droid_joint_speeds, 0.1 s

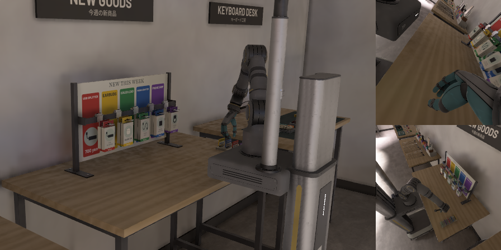R joints 50 32 0 100 21 65 -122, 327 -248 112, -22 -15 -96, 43 87 -23, 16, tips 13 25 105, 18 53 105, 3 54 105. Torso joints 574. Base. Camera -687 1516 622, 57 -79 -22, -81 -59 3

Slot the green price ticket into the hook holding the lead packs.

[0.52, -0.11, -0.06, 0.26, 0.84, -0.43, 0.06, 0.80, 0.000, 0.000, 0.000, 0.000, 0.000, 0.000, 0.000, 0.000, 0.000, 0.000, 0.000, 0.000, 0.00]
